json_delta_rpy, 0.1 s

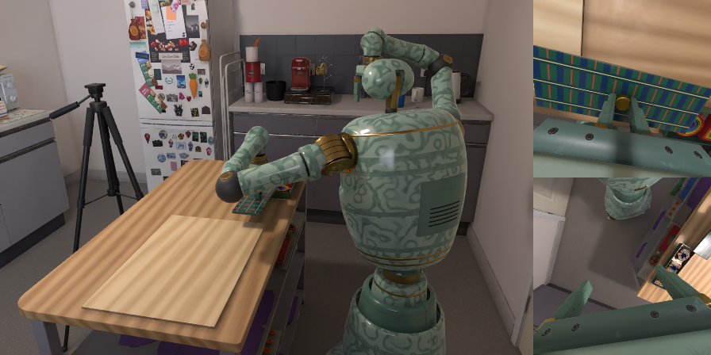R 388 -139 394, 0 0 -100, 0 100 0, 110. L 414 335 81, -1 1 -100, 75 -66 -1, 23. Base. Camera -877 953 695, 83 -42 -36, -46 -89 -2

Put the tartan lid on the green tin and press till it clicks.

{"left": {"position": {"x": 14.1, "y": -19.5, "z": -0.9}, "grip": 0.09}}
